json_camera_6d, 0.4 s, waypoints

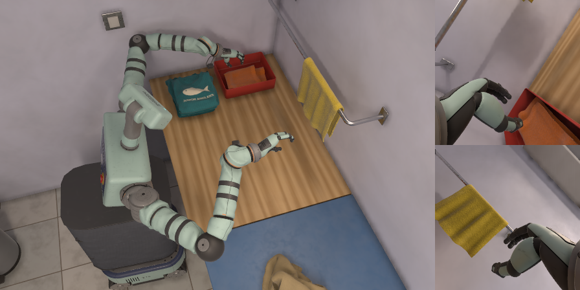R 232 -5 1339, 73 11 67, 57 -64 -51, 42, tips 13 12 105, 18 67 105, 4 67 105. L 87 -385 1826, 32 38 87, -93 28 22, 41, tips 12 -12 104, 18 -66 105, 3 -67 106. Base. Camera 2265, 0 -57 -82
{"right": {"position": [0.232, -0.005, 1.339], "rotation": [-0.372, -0.758, 0.536, 0.568, -0.642, -0.515], "gripper": 0.042, "thumb": [0.013, 0.012, 0.105], "index": [0.018, 0.067, 0.105], "middle": [0.004, 0.067, 0.105]}, "left": {"position": [0.087, -0.385, 1.826], "rotation": [0.157, 0.882, -0.444, -0.934, 0.278, 0.223], "gripper": 0.041, "thumb": [0.012, -0.012, 0.104], "index": [0.018, -0.066, 0.105], "middle": [0.003, -0.067, 0.106]}, "base": [0.000, 0.000, 0.000]}

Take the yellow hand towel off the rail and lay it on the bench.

{"right": {"position": [0.254, -0.041, 1.315], "rotation": [-0.345, -0.767, 0.541, 0.540, -0.634, -0.554], "gripper": 0.042, "thumb": [0.012, 0.011, 0.104], "index": [0.018, 0.067, 0.105], "middle": [0.004, 0.067, 0.105]}, "left": {"position": [0.120, -0.359, 1.689], "rotation": [0.218, 0.860, -0.462, -0.833, 0.410, 0.371], "gripper": 0.042, "thumb": [0.012, -0.013, 0.104], "index": [0.018, -0.066, 0.105], "middle": [0.003, -0.067, 0.105]}, "base": [0.000, 0.000, 0.000]}
